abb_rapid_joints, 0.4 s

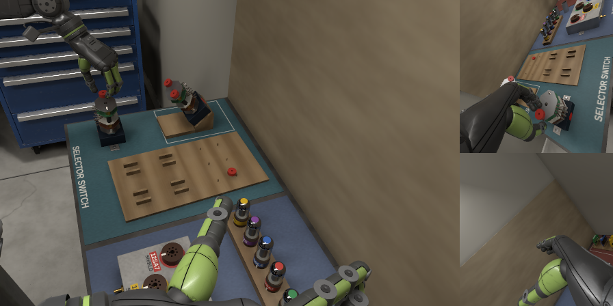R joints 43 69 0 141 -137 79 -49, 447 -292 437, 82 55 -14, 57 -82 6, 96, tips 15 -12 123, 21 106 124, 4 106 125, -13 107 122, -28 104 102. L joints 104 101 -100 113 107 -62 -31, 362 413 129, -1 1 -100, -77 64 1, 28, tips 15 -25 125, 24 -68 125, 6 -68 125, -10 -40 66, -21 -39 58. Torso joints 422. Base. Camera 328 -418 684, 32 65 -69, 92 -37 9
T_ROB_R: MoveAbsJ [43.0,68.9,0.2,140.6,-137.1,79.3,-49.1], vmax, fine, tool0;
T_ROB_R: g_MoveTo 96.0;
T_ROB_R: Set_thumb [14.9,-12.0,123.1];
T_ROB_R: Set_index [21.1,105.6,124.2];
T_ROB_R: Set_middle [3.9,106.3,125.3];
T_ROB_R: Set_ring [-12.5,106.7,121.6];
T_ROB_R: Set_little [-28.1,104.4,102.2];
T_ROB_L: MoveAbsJ [103.7,100.6,-100.3,113.1,106.7,-61.8,-31.1], vmax, fine, tool0;
T_ROB_L: g_MoveTo 27.7;
T_ROB_L: Set_thumb [14.8,-25.3,124.7];
T_ROB_L: Set_index [23.9,-67.8,125.1];
T_ROB_L: Set_middle [6.5,-68.1,125.3];
T_ROB_L: Set_ring [-10.2,-40.0,65.7];
T_ROB_L: Set_little [-21.3,-38.9,57.5];
Set_torso [422.4];
Set_base [0.0,0.0,0.0];

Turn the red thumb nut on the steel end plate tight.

T_ROB_R: MoveAbsJ [43.4,68.9,0.0,140.5,-137.0,79.4,-49.1], vmax, fine, tool0;
T_ROB_L: MoveAbsJ [102.1,103.4,-98.5,129.3,71.2,-62.3,31.4], vmax, fine, tool0;
T_ROB_L: Set_thumb [15.0,-25.3,124.7];
T_ROB_L: Set_index [23.8,-67.8,125.1];
T_ROB_L: Set_middle [6.5,-68.2,125.3];
T_ROB_L: Set_ring [-10.3,-39.9,65.6];
T_ROB_L: Set_little [-21.4,-38.9,59.9];
Set_base [0.0,0.1,0.0];
